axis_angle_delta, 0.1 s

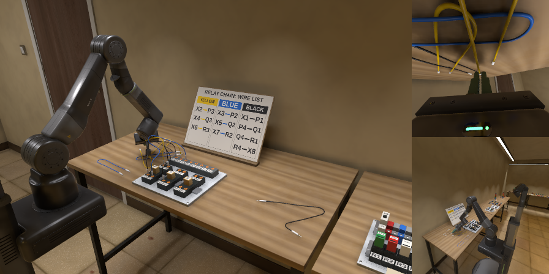R 595 105 39, 47 63 -62, -80 60 0, 5. Base. Camera -372 -1022 677, 73 56 -39, 59 -80 -5

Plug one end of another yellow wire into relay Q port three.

position: -0.1 -0.1 1.6; rotation: -0.47 0.37 0.80 1.2; gripper: 0.0
base: 0.0 0.0 0.0
